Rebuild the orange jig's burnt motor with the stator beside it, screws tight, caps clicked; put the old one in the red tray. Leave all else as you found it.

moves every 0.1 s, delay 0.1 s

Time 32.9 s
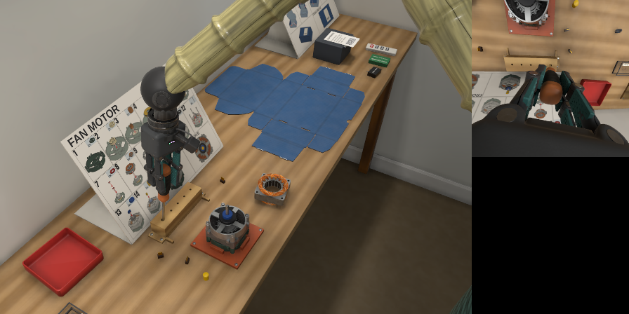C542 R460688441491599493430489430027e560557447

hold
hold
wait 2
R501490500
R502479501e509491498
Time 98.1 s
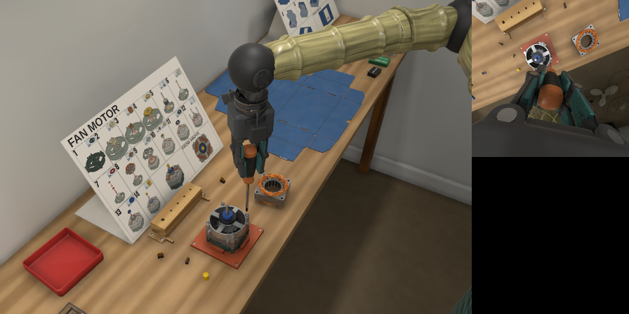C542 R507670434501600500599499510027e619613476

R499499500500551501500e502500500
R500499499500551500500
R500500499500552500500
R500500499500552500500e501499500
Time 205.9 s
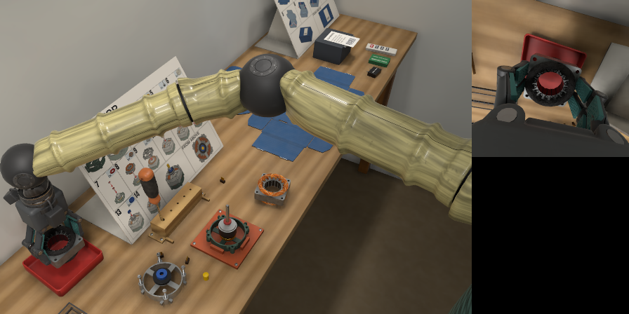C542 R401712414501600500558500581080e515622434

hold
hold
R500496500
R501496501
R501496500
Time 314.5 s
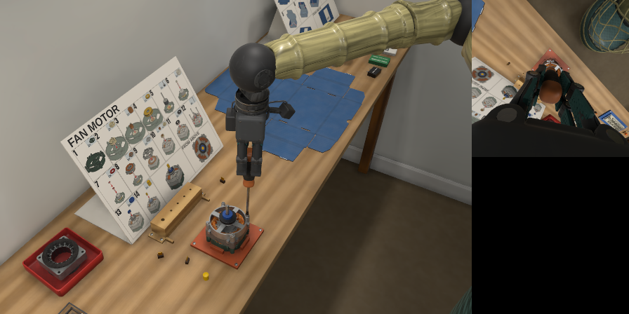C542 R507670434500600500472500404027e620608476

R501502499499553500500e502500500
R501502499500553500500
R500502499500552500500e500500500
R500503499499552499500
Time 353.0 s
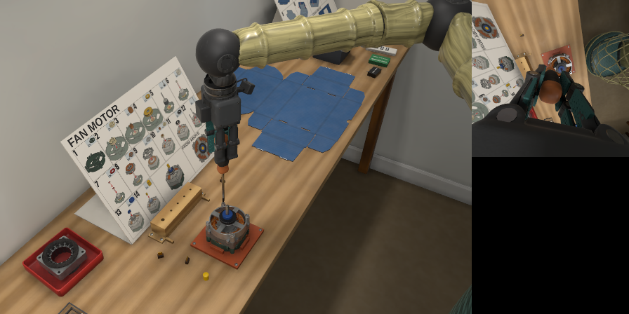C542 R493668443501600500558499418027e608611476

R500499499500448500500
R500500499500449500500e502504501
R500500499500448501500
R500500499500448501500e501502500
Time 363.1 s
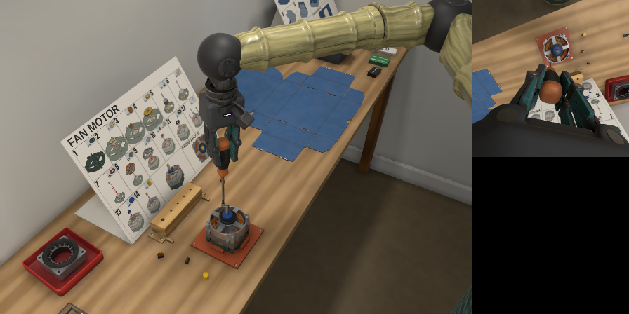C542 R493670443500600499402500478027e609611476

R500502499500551500500
R500502500500550500500e500502500
R500498500500536500500
R500492499
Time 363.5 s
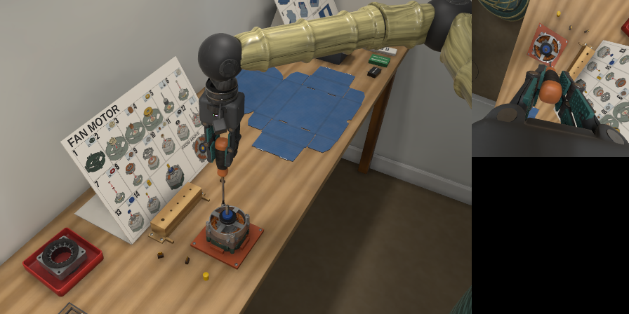C542 R493670443500600499410500544027e609612476

R500491499500491500500
R500494499500472500500
R500498500500459500500e499503500
R500500500500452500500
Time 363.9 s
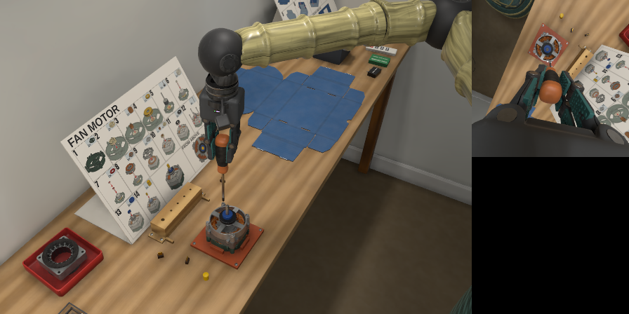C542 R493668443500600499401500510027e609611476

R500501500500449500500
R499499499501449500500e498500500
R500499499501449500500
R500500499500449500500e499503500
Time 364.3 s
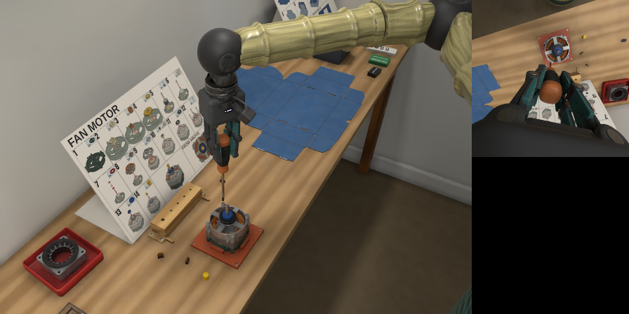C542 R493668443500600499422500438027e609611476

R500499500500449500500
R499500500500448500500e498502500
R499499499500448500500
R500499499500448500500e499502500
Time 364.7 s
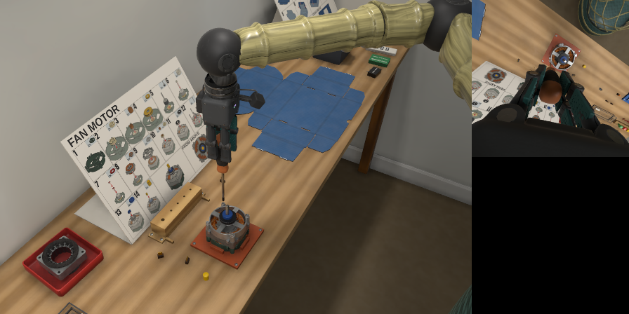C542 R493668443501600499489499401027e608612476

R500499499501449500500
R500500500501449500500e498504500
R499499499500449500500
R500500499500448499500e498503500
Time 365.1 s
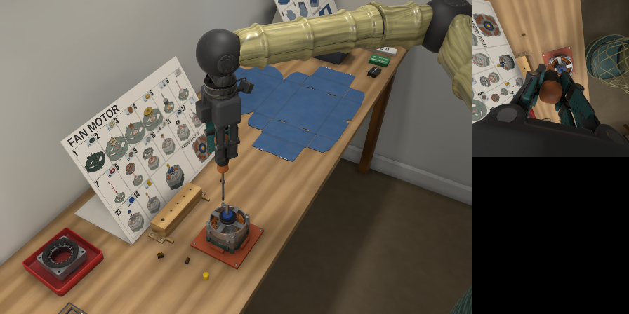C542 R493668443501600500562499421027e608613476

R500499499500449500500
R500500499500448500500
R500499499500448500500e500501500
R500499499500449500500
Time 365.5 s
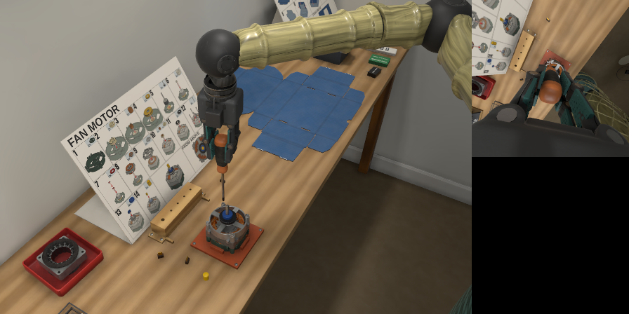C542 R493668443501600501599499487027e608613476

R500500499500448500500e500504500
R500499499500448500500
R500500499500449500500
R500499499500449500500e501500500
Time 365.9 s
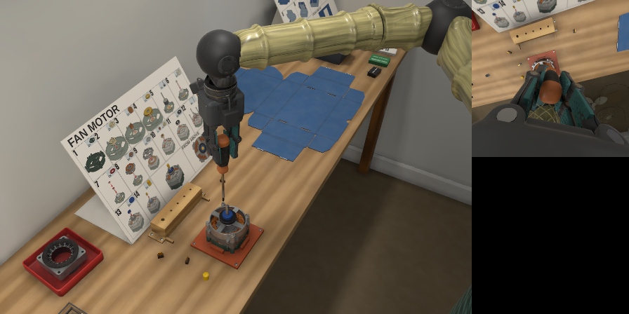C542 R493668443500600501580499561027e608613476

R500499499500449500500
R500499499500464500500e500502500
R500499499500484500500
hold
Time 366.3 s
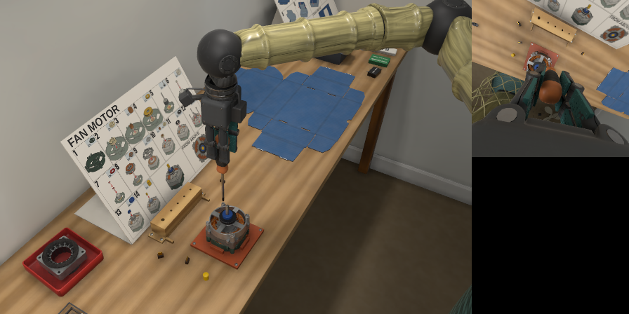C542 R493668443500600501538500592027e608614476

hold
R500502499
R500505499
R500506499
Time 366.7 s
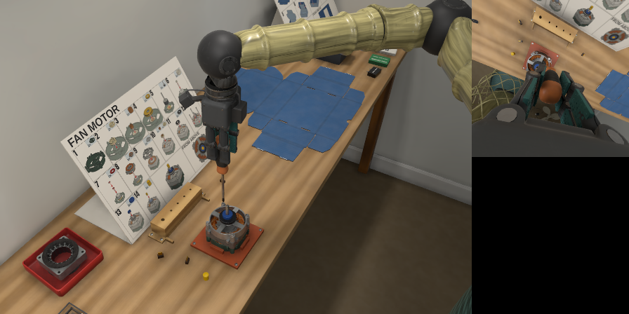C542 R493669443500600501538500592027e608614476

R500506499500503500500
R500503500500521500500e499504500
R500502500500540500500
R500502500500549500500
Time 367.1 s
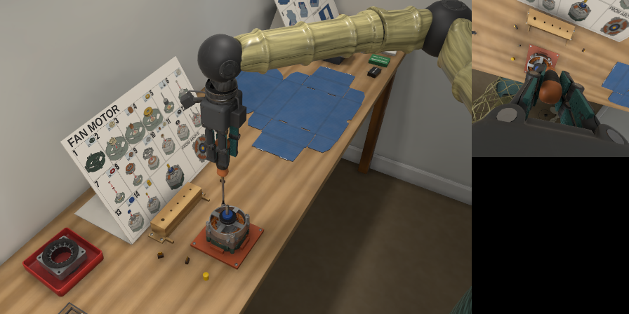C542 R493670443500600500564500577027e608615476

R500502500500551500500e500500500
R500502500500550500500
R500502500500550499500e498501500
R500503500500551499500
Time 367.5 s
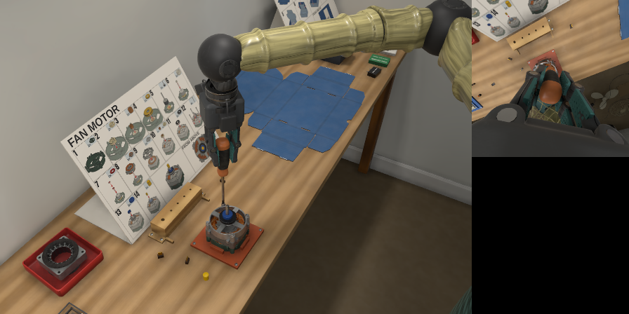C542 R493670443500600500599500512027e608614476

R500503499501551499500e497501500
R500503500500550500500
R500503500500551500500e500500500
R500503500500551500500
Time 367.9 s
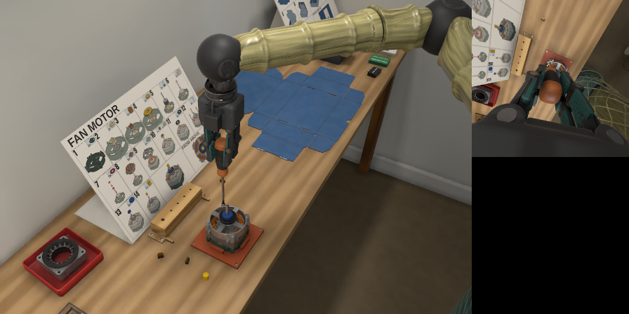C542 R493670443501600500580500440027e608614476

R500503500500550499500e499500500
R500503500500551500500
R500503500500551500500e500502500
R500503500500551500500
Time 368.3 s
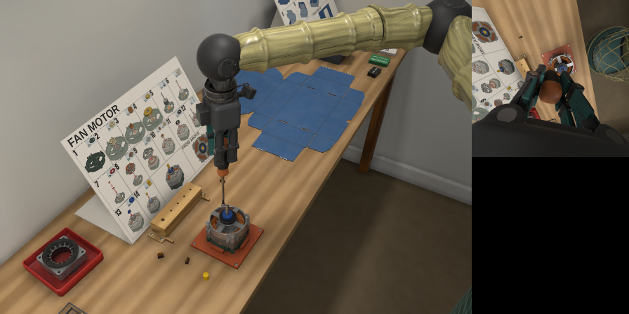C542 R493670443501600500518500402027e608614476

R500503500500551500500e500502500
R500503500500551500500
R500503500500552500500
R500503500500551500500e501500500
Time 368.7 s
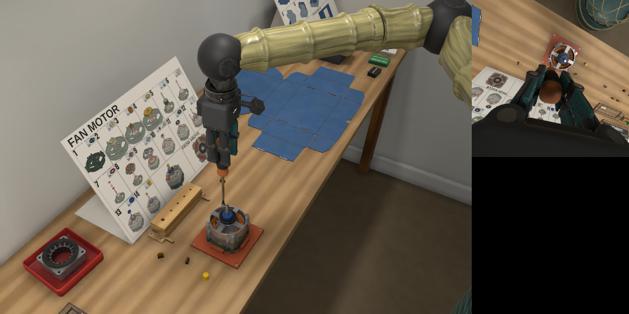C542 R493671443500600499444499417027e609613476

R500503500500550500500
R500503500500551500500e501500500
R500503499500551500500
R500503499500551500500e500501500
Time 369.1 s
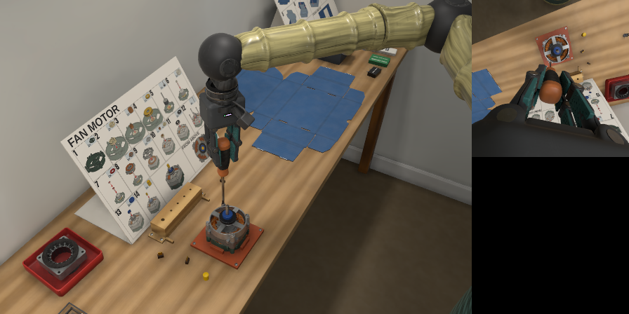C542 R493671443500600499403499478027e609612476

R500503499500551500500
R500503500500550500500e500502500
R500499500500536500500
R500493500
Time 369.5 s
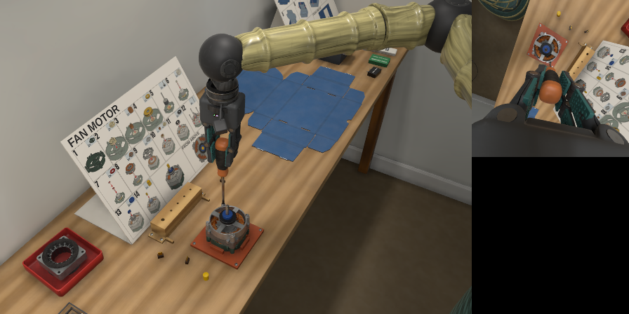C542 R493671443499600499410500543027e609613476

R500491499500491500500
R500494498501472500500
R500498499501459500500e499502500
R500499500500452499500
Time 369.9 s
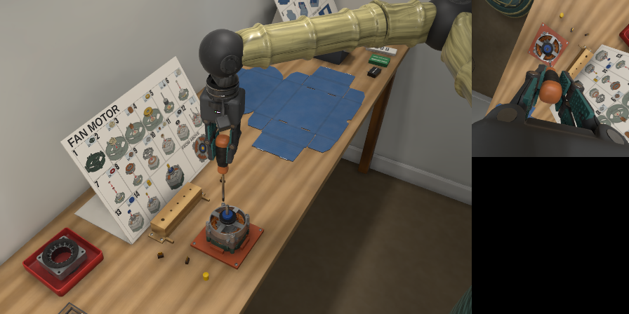C542 R493668442499600500401499510027e609612476

R500500501500449499500e498503500
R499499500500448500500
R499500499500449500500e498502500
R499499499500449500500
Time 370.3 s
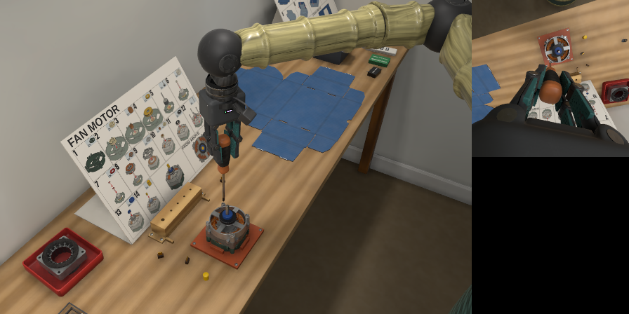C542 R493668443500600499422500438027e609612476

R500500499500448500500e499502500
R500500500500449500500
R500500500500449500500e499502500
R500499499500449500500
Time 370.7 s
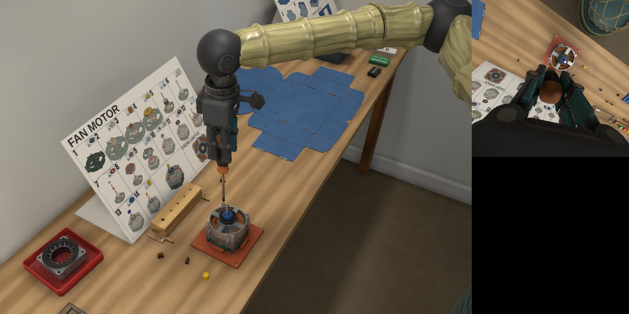C542 R493668443501600499488499401027e608613476

R500500499501448500500e499502500
R499499499501448500500
R500499499500448500500e499503500
R500499499500448500500
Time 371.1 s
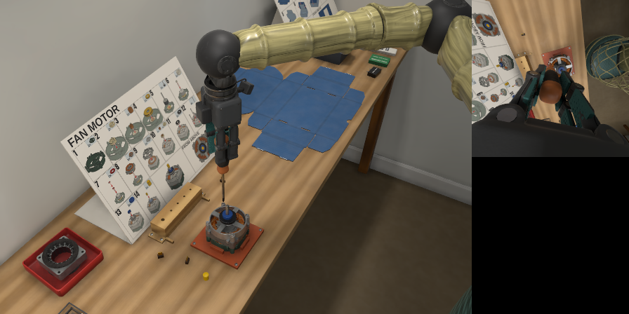C542 R493668443501600500562499421027e608614476

R500500499500449500500
R499499499500449500500e499502500
R499499499500449500500
R500500499500448500500e500502500
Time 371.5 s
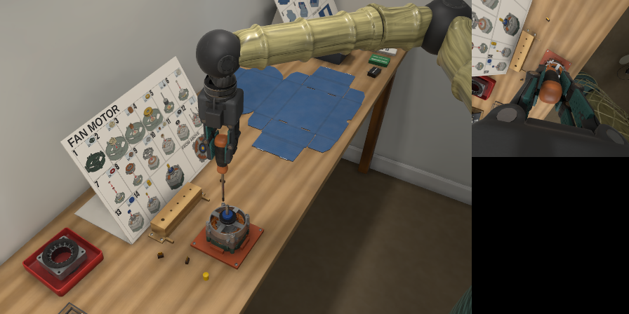C542 R493668443501600500599499487027e608614476

R501499499500448500500
R501499499500448500500e501502500
R500500499500449500500
R500500499501448500500e500503500
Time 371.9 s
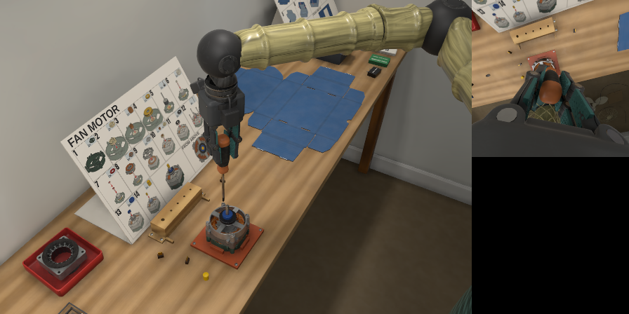C542 R493669443500600500580499561027e608614476

R500499499501449500500
R500500499500464500500
R499499499500484500500
hold
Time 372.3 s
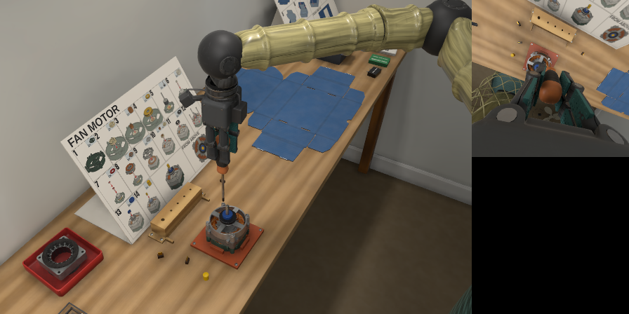C542 R493669443500600501538499592027e608614476

hold
R501502499
R501504499
R501505500
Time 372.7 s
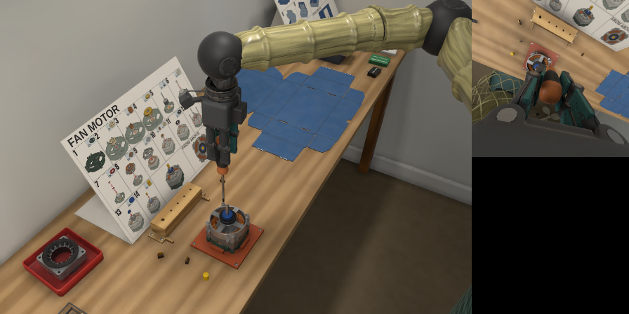C542 R493670442500600501538499592027e609615476

R500505500499503500500
R500504499499521499500e498504500
R500502499500540499500e497504500
R500502499500549499500
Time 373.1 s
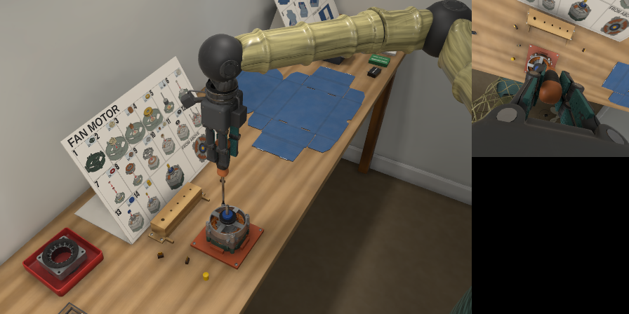C542 R493671442500600501564500577027e609616476

R500502500500551499500
R500502500500551499500e498500500
R500502500500550499500
R500502500500550499500e498502500
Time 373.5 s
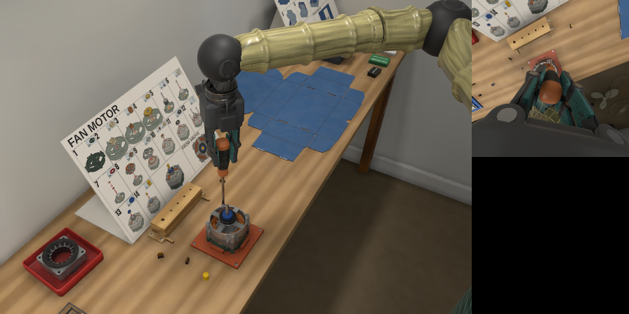C542 R493671443500600500599500512027e608615476

R500502500500551499500
R500502499500551499500e499499500
R500502499500551499500
R500502500500550499500e499500500
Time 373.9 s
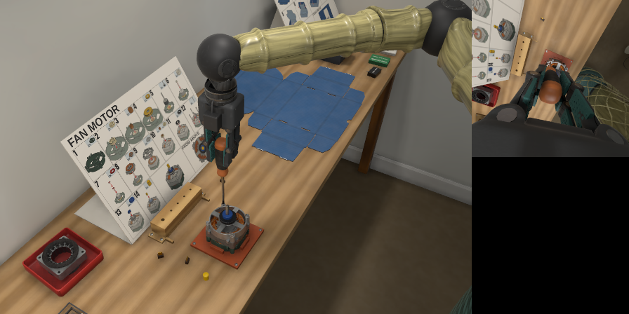C542 R493671443501600500580499440027e608614476

R501502500500551499500
R501502500500551499500e500501500
R501502500500551499500
R500502500500551499500e499500500
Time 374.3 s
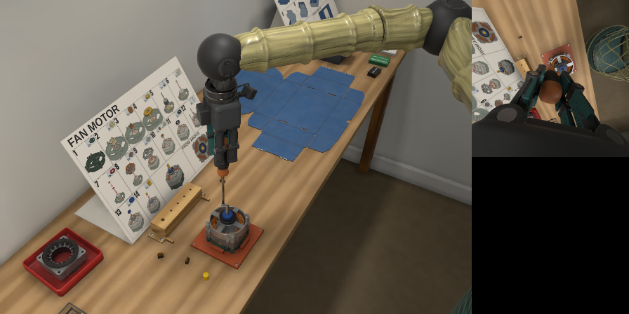C542 R493671443500600499517499401027e609614476

R500502499500551499500
R500503499500551499500e499500500
R501503499500551499500
R501503500500550499500e500501500
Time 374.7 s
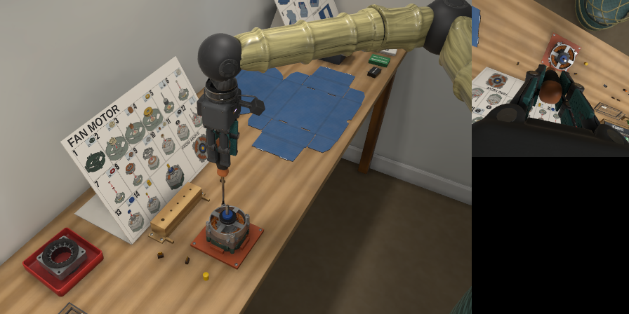C542 R493671443500600499445499417027e609613476

R500503500500551499500
R500503499500551499500e499500500
R500503499500550499500
R501503499500550499500e499502500
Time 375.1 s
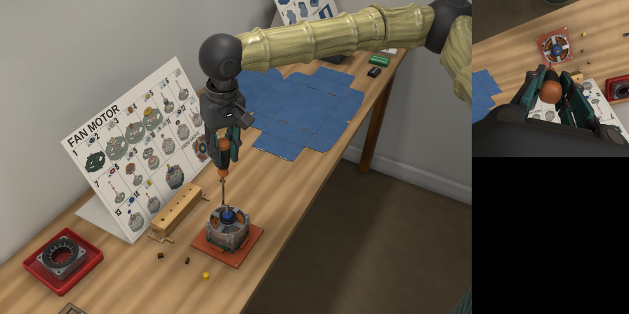C542 R493671443500600499403499478027e609613476

R501503499500551499500
R500502499500551499500e499500500
R500498500500536499500
R500493500
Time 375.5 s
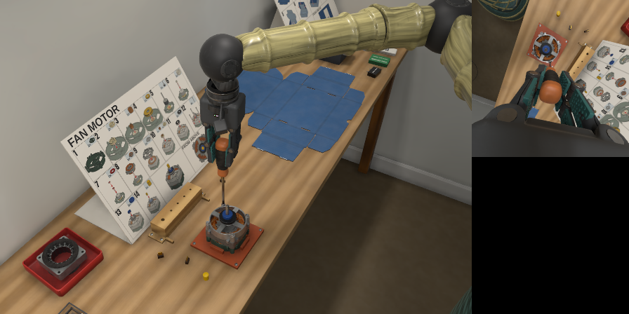C542 R493671443499600499410500543027e609613476

R501491500500491500500
R500494498500472500500e499499500
R500498499500460500500e498503500
R499500500500454500500
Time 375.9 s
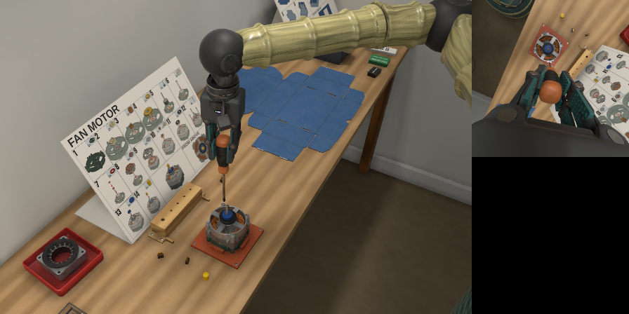C542 R494668443500600499401500510027e609613476

R500500500500451500500e499502500
R500499499500449500500
R500499499500449500500e498503500
R499499500500449500500
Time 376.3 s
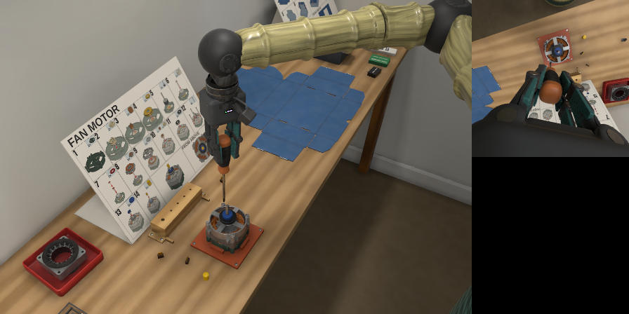C542 R493668443500600499421500439027e609613476

R500500500500448500500
R500499499500448501500e500502500
R500499499500449501500
R499500500500449500500e498502500
